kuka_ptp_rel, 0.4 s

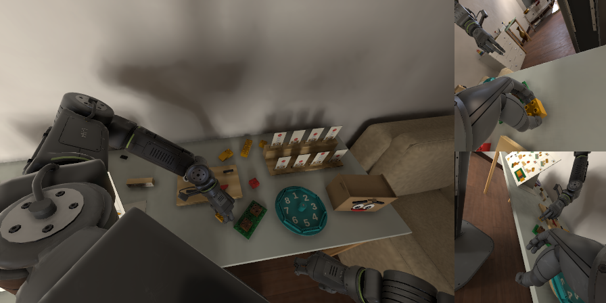R joints 90 60 -137 139 -133 24 -173, 264 -121 846, -1 0 -100, 7 100 0, 47, tips 13 9 104, 20 68 105, 5 69 105, -9 34 55, -18 32 50. L joints 75 64 -122 121 93 -28 -58, 299 171 793, 1 0 -100, 15 99 0, 26, tips 12 -19 104, 21 -57 105, 6 -58 105, -8 -33 49, -18 -34 44. Torso joints 741. Base. Head 31 50. Camera 119 40 1406, 55 33 -77, 52 -86 0

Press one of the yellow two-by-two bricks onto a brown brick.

R: PTP_REL {A1 -0.14, A2 -0.09, A3 0.04, A4 -0.15, A5 -0.06, A6 -0.07, A7 0.03}
L: PTP_REL {A1 1.58, A2 -10.64, A3 3.96, A4 2.82, A5 -15.21, A6 -0.92, A7 28.20}
L: GRIP(11.2)
L: SET_ring({ring_x 0.1, ring_y -0.4, ring_z -0.9})
L: SET_little({little_x -0.3, little_y -1.2, little_z -1.2})
